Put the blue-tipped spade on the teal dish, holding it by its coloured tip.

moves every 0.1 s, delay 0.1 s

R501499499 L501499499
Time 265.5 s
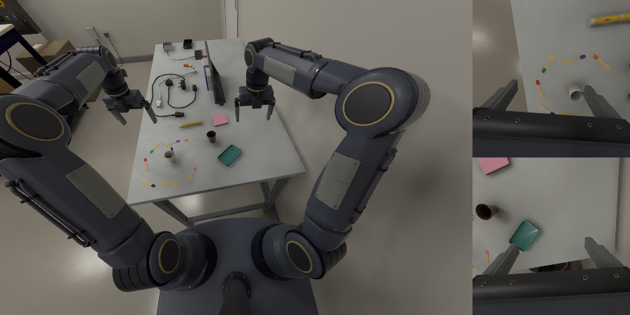C557 R512609362500600500600500509110e552539296 L399612360500600500600500509110e414544283

R496500498501501500500
R489500496502502500495
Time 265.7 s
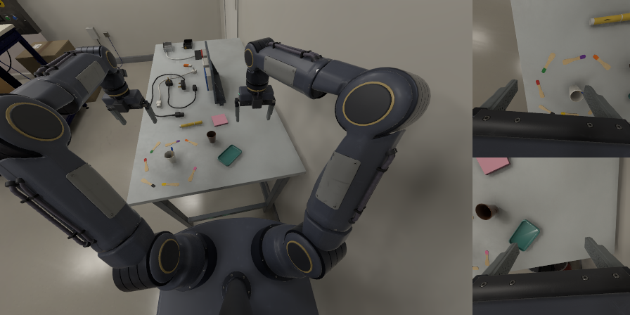C557 R512609362500600500600500508110e552539295 L399612360500600500600500509110e414544283

R475502493504503499500
R462503489506505498490
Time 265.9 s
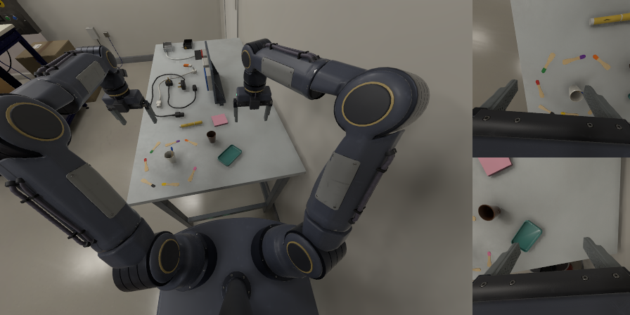C557 R507610361501600503600499506105e550538295 L399612360500600500600500509110e414544283

R452504487508506497500
R448504485509507497489
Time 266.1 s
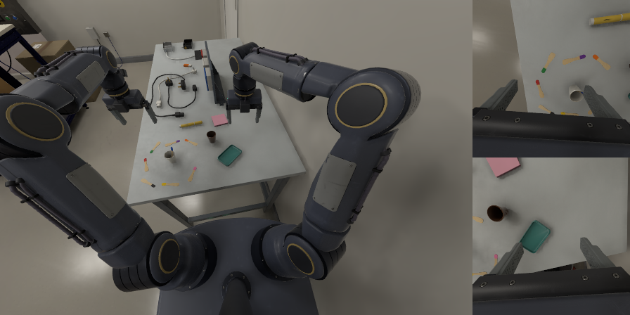C557 R498610359503600508600497502095e545538294 L399612360500600500600500509110e414544283

R448505484508507498500
R447505484508507498486
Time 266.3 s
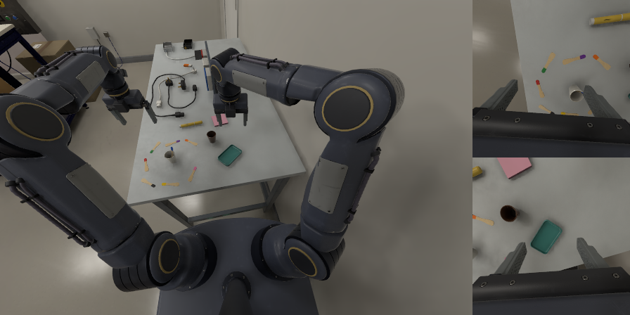C557 R490611356505599512600495498084e542537294 L399612360500600500600500509110e414544283

R448505484508507498500
R447506484508506498486
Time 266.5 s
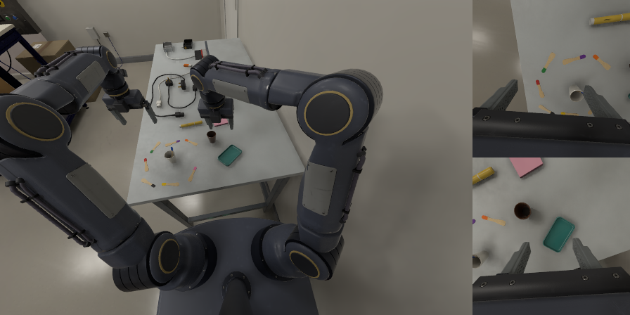C557 R479613353507598517600494492070e535538293 L399612360500600500600500509110e414544284

R447507484509506498500
R447507484509507498487
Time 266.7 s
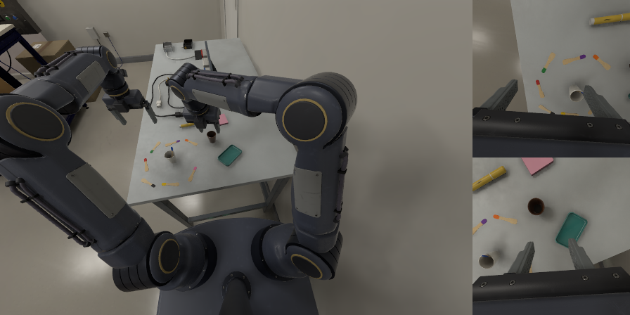C557 R465614349511596524599493486056e521540291 L399612360500600500600500509110e414544284

R450507484509507498500
R449508484509507498490 L501499499
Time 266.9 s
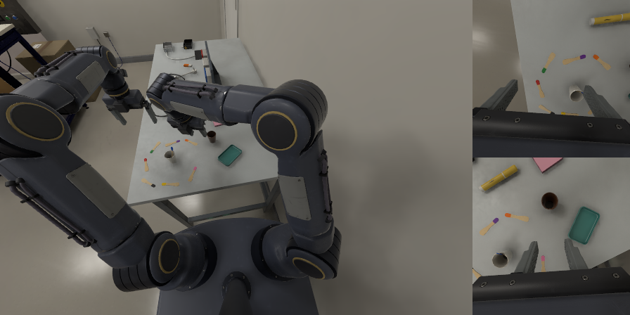C557 R454616346514595529598492481043e512543289 L399613360500600500600500509110e414544284

R449510485510508498500
R448511486511509497500
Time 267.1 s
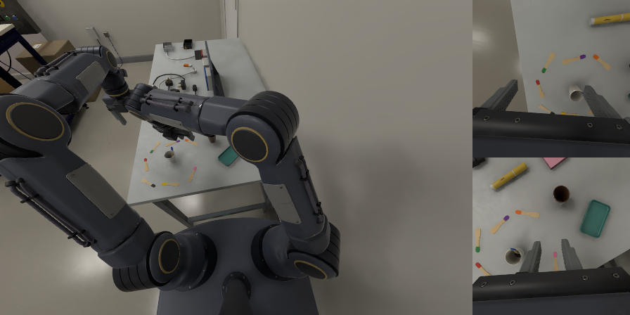C557 R444618343517592535596492475033e502547287 L399613360500600500600500509110e414544284

R450514487512510497500
R454516490513511496500
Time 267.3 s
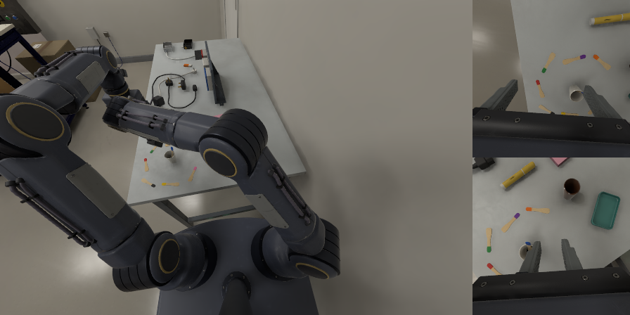C557 R433621340522589541594492467033e491555284 L399613360500600500600500509110e414544284

R465518495513511496500
R479517501513510497500
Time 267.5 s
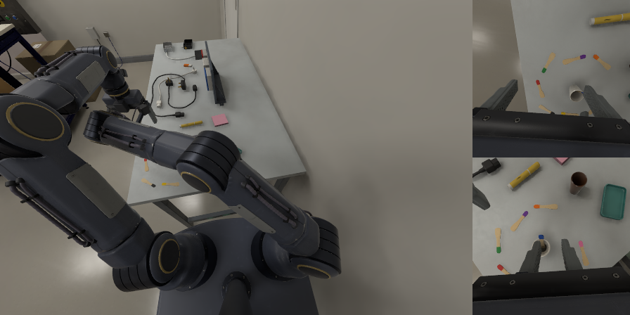C557 R426624339527585545592492461033e485561282 L400613360500600500600500509110e414544284

R492514505510507498500
R499509504507505498500
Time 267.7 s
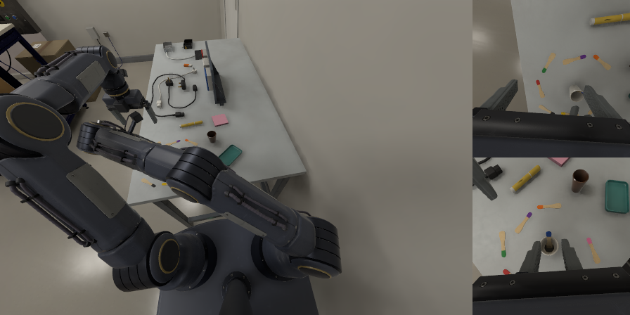C557 R423627340532580550588494454033e478570280 L400613360500600500600500509110e414544284

R502504503504503499500
hold
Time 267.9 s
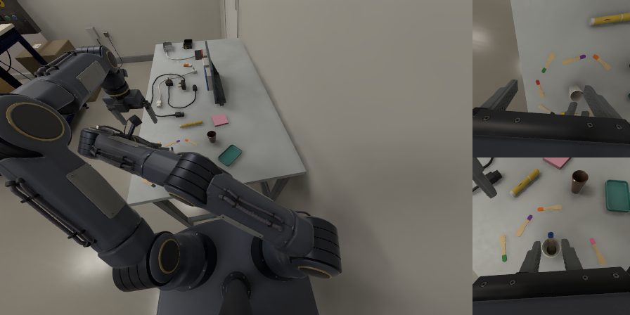C557 R423629341535578552587494451033e475574280 L400613360500600500600500509110e414544284

hold
hold
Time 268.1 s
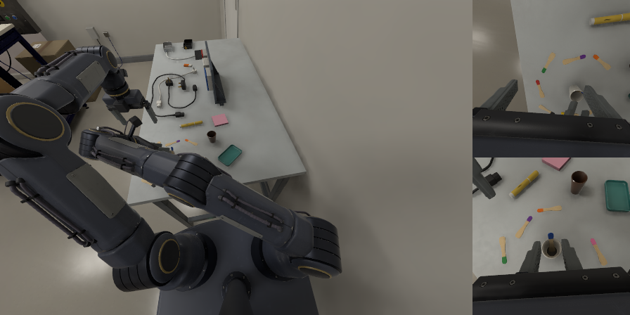C557 R423629341535577553587495450033e475575280 L400613360500600500600500509110e414544284

hold
R502499499
R503499499
hold
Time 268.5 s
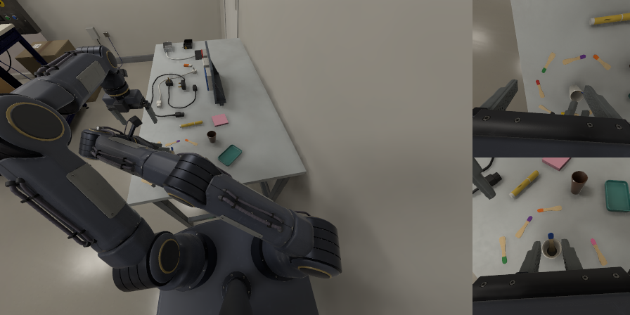C557 R423629341535577553587495451033e475575280 L400613360500600500600500509110e414544284

hold
hold
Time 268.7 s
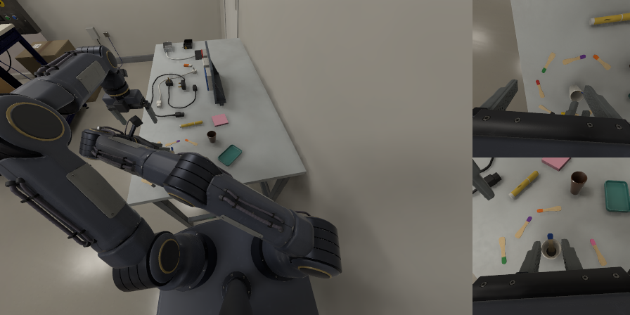C557 R423629341535577553587495451033e475574279 L400613360500600500600500509110e414544284

R503503501
R505506504
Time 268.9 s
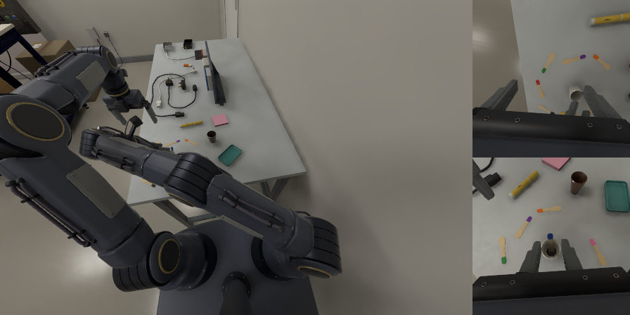C557 R423629341535577553587495451033e475574279 L400613360500600500600500509110e414544284

R507511508500501501500
R507514509501501501500
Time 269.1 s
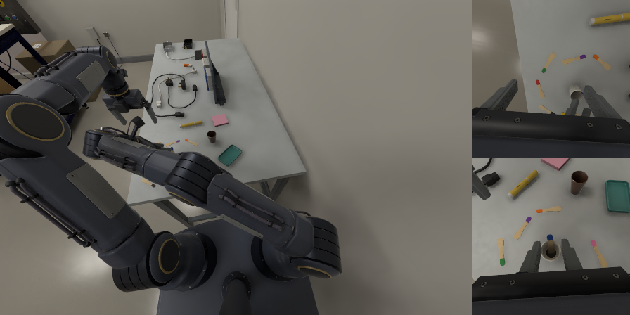C557 R424631342535578553587495450033e475574280 L400613360500600500600500509110e414544284

R508515509
R507512507
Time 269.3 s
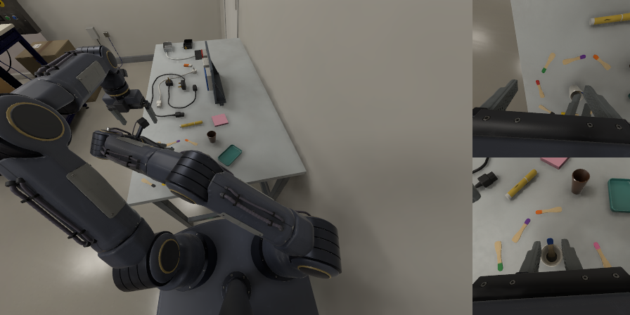C557 R425634344535577553586496450033e476574281 L400613360500600500600500509110e414544284

R505508506
R503505503
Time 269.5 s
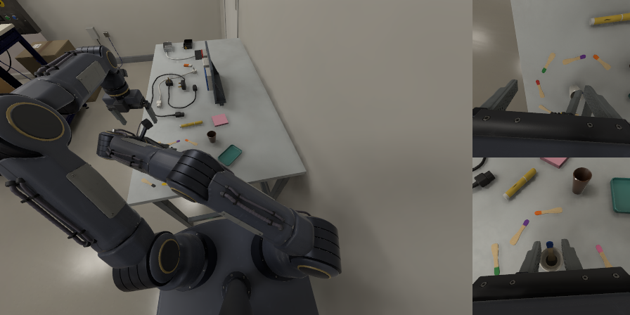C557 R427637346535577553586496450033e476574282 L400613360500600500600500509110e414544284

R502502501
R502500500
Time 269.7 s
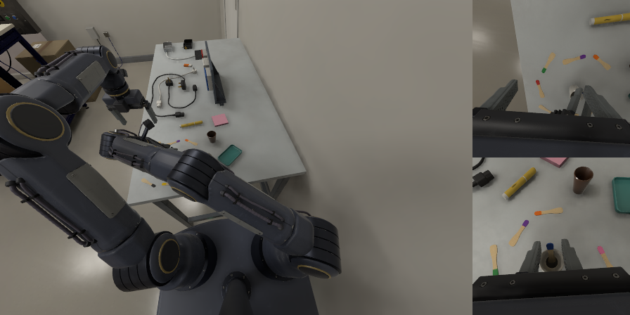C557 R427638347535577553586496450033e476574282 L400613360500600500600500509110e414544284

hold
R501499499500500500467
hold
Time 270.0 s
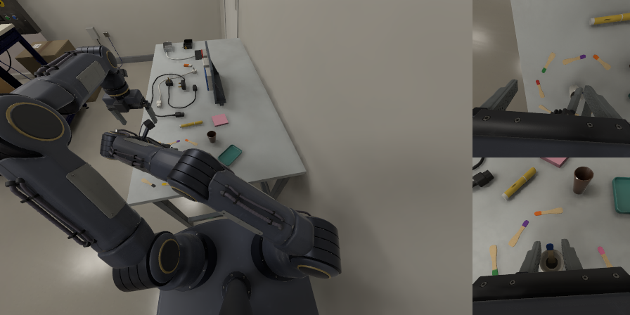C557 R427638347535577553586496450033e476574282 L400613360500600500600500509110e414544284

R501499499
hold
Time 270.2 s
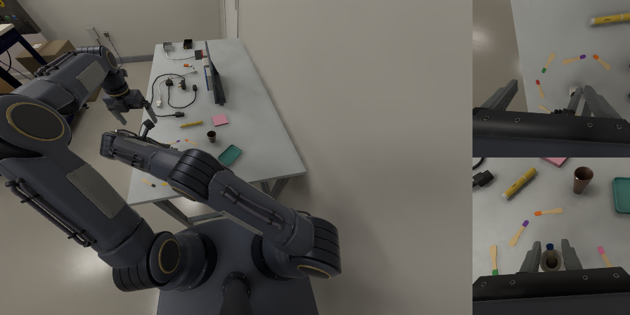C557 R427638347535577553586496450031e476574282 L400613360500600500600500509110e414544284

hold
hold
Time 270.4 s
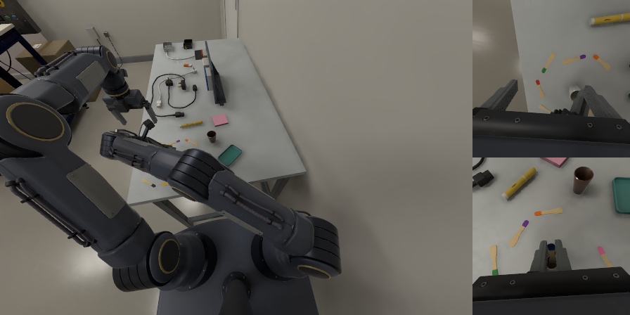C557 R427638347535577553586496450011e476574282 L400613360500600500600500509110e414544284

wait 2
R501492499
R501484499
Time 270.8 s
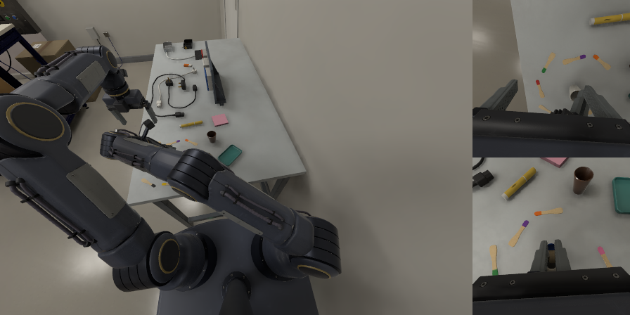C557 R427638347535577553586496450011e476574282 L400613360500600500600500509110e414544284

R502471499499500501500
R507464500498501502500
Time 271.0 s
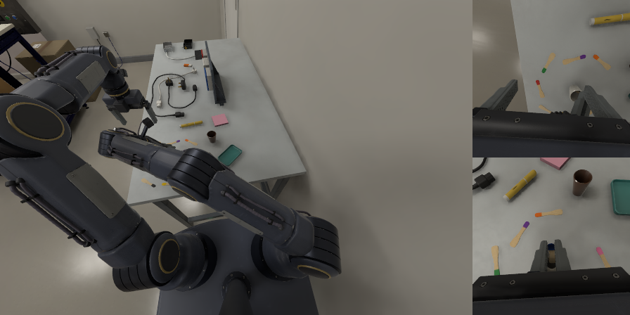C557 R427635347535577553586496450011e476573282 L400613360500600500600500509110e414544284

R521467501493502505500
R536480502488502509500
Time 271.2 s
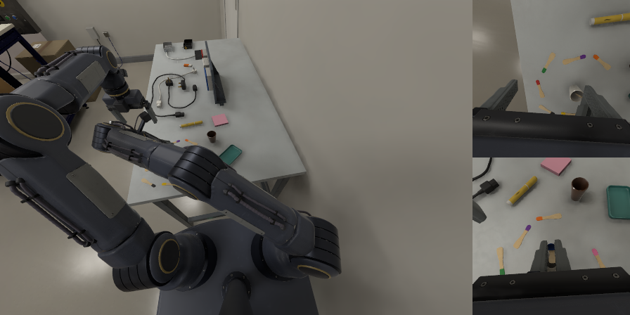C557 R428628347534578552586496450011e478570282 L400613360500600500600500509110e414544284

R544490504485502511500
R545496503484503512500e551464523
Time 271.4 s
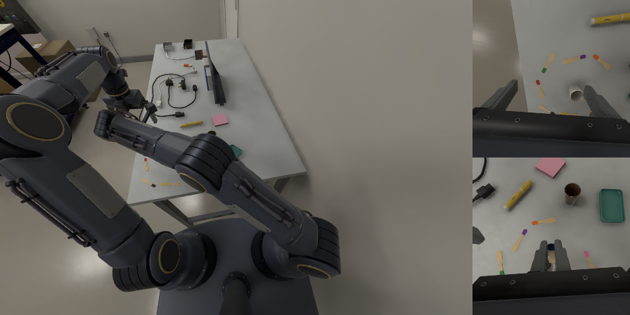C557 R434623348530584545586497449011e486561284 L400613360500600500600500509110e414544284

R544501503484503512500
R545503503483503512500
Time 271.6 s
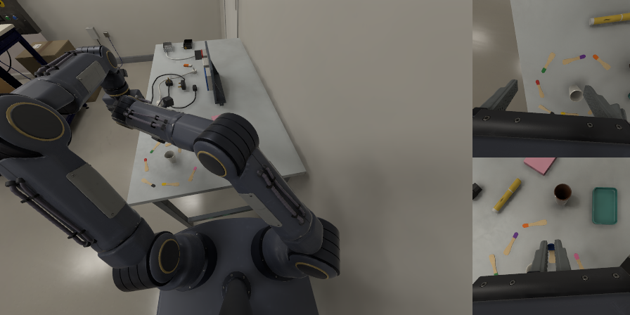C557 R443623349523591535585498447011e496553289 L400613360500600500600500509110e414544284

R544506502484503512500
R544508503484503512500
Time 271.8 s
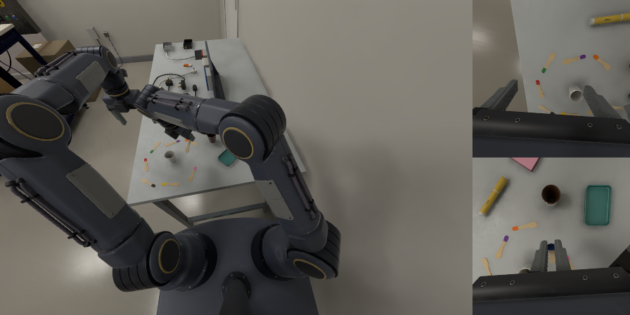C557 R452623349516596524584499446011e506548293 L399613360500600500600500509110e414544284

R544510502484503512500
R545512503483503512500
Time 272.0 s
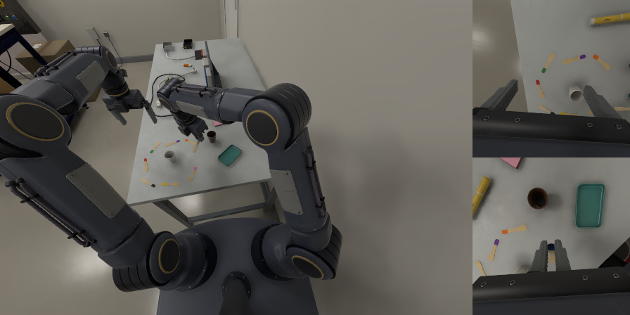C557 R461625350508599513583500444011e516545297 L399612360500600500600500509110e414544284

R544514502484502512500
R544517503484503512500
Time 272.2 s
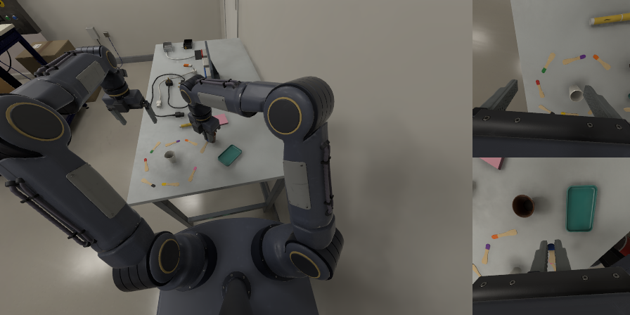C557 R470628351500600501582501443011e525544301 L399612360500600500600500509110e414544284

R541520502485503511500
R539523502486502510500
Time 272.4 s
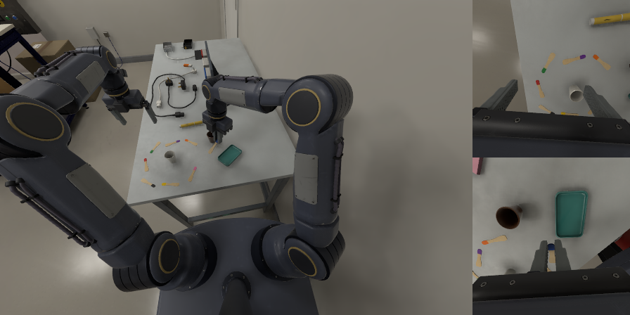C557 R481632352489599487580501440011e538546306 L399612360500600500600500509110e414544283

R532525501488501509500
R525526501491502507500
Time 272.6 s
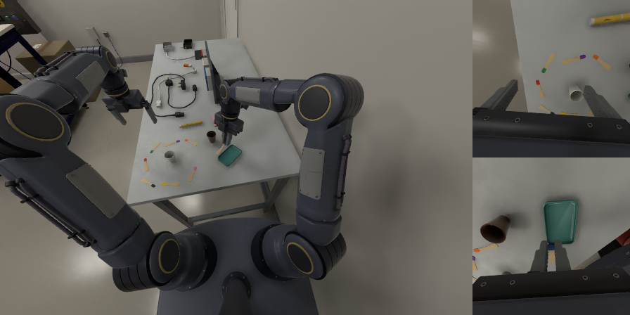C557 R486636352484597480580500440011e541547308 L399612360500600500600500509110e414544283

R515522500495501504500
R507515499498500501500
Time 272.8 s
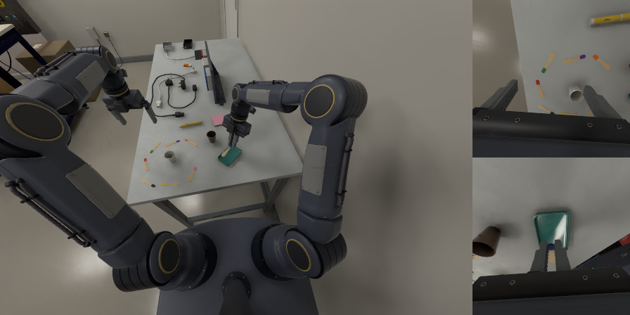C557 R493643353478593472579500438011e546551313 L399612360500600500600500509110e414544283

R502507499
hold
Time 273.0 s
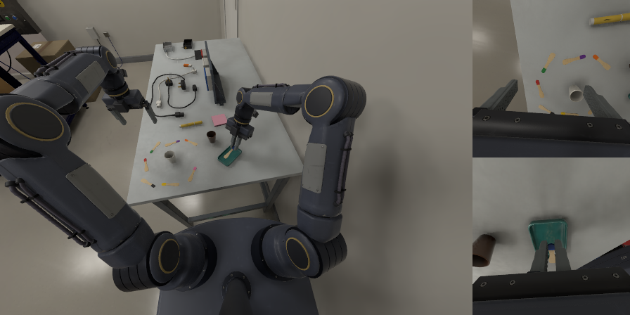C557 R493645353477593471579500439011e546552313 L399612360500600500600500509110e414544283

hold
hold
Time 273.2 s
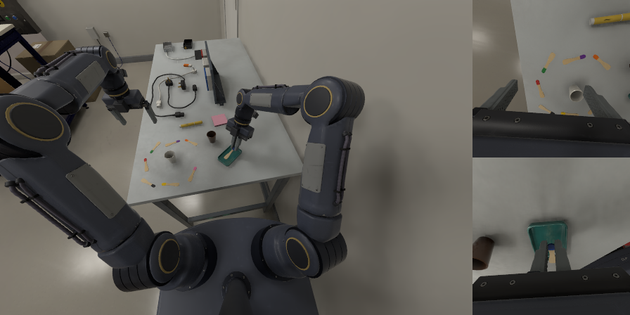C557 R493646353478593471579500439011e546552313 L399612360500600500600500509110e414543283

hold
hold
R499499499
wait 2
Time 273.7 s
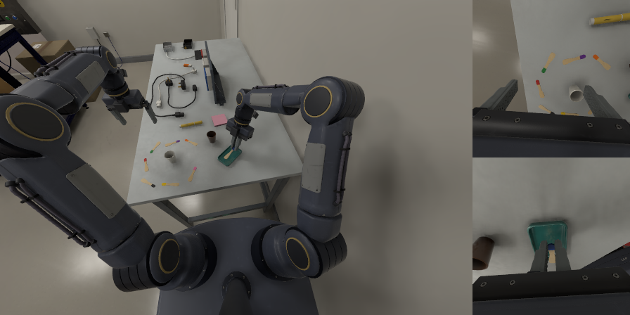C557 R493646353478593471579500439011e546552313 L399612360500600500600500509110e414544283

hold
R500503500
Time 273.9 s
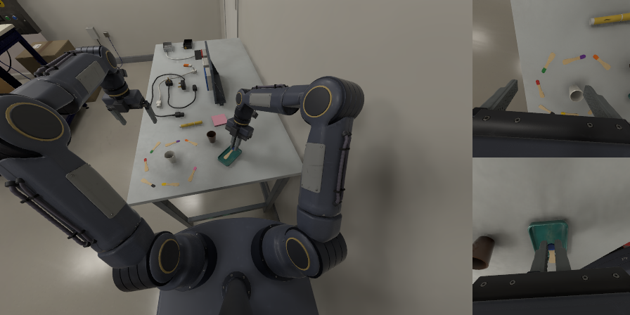C557 R493646353478593471579500439011e545552313 L399612360500600500600500509110e414544283

R500507500500501500500
R500511500
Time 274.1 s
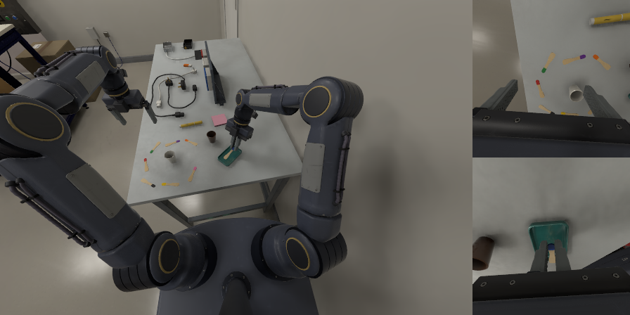C557 R493646353478593471579500438011e545552314 L399612360500600500600500509110e414544283

R500511499
R500509499
